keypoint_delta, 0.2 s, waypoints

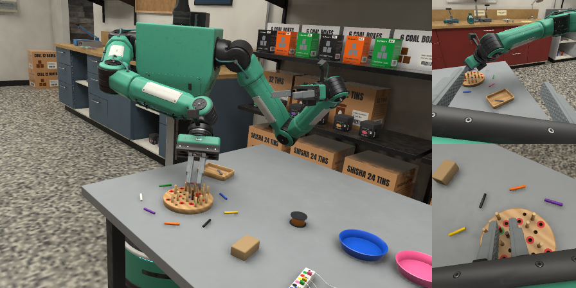R -30 367 826, -4 68 -73, -100 0 6, 15. L 237 189 1146, -91 9 -41, -39 17 90, 110. Camera 435, 2 31 95, 100 -7 0

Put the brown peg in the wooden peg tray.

R499519499500498499500498500 L500500500500500500500499500
